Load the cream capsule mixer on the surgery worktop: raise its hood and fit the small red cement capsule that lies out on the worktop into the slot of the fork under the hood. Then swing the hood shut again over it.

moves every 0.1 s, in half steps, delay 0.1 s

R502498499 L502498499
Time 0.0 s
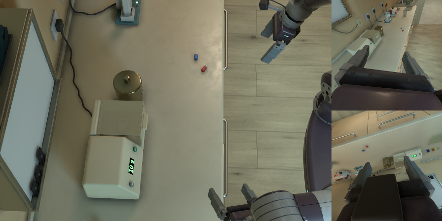C559 R563842505460591495492491401094e606739464 L530859398464533587591532526094e548771346

R495508497507490497500
R481520492514474493500
R470532489524458487500 L500500500
R460542487531446482500
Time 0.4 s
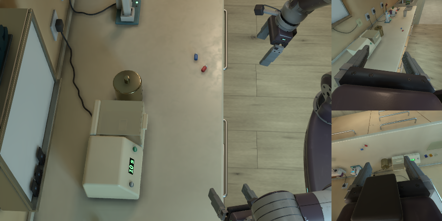C559 R558847503467594499515504401094e604740466 L531859398464533587591532526094e548771346

R455548483533440481500
R453548483531436481500
R453546483530436484500
R449548482529434488500
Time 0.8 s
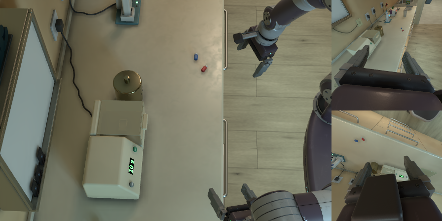C559 R550857501478597507554518418094e592743471 L530859398464533587591532526094e548771346

R445550479527432492500
R441550478523430497495
R440552476520430503500
R438552475521430505496
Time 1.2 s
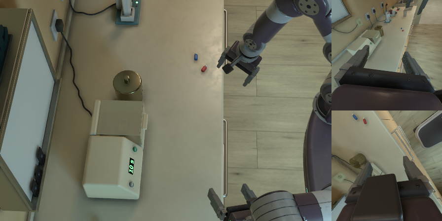C559 R536870496476596513589527465086e577750474 L530859398464533587591532526094e548771346

R438552475523428505500
R435552472523428507496
R435554472525430508500
R436554473529432509497
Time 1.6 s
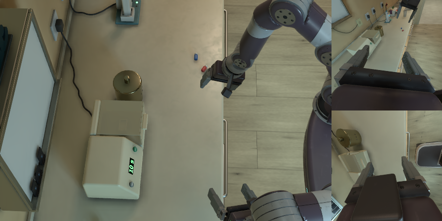C559 R522882491465592515593532519079e564760475 L530859398464533587591532526094e548771346

R436554475530434511500
R436554477532434512496
R434554476536434512500
R434556474538436515500
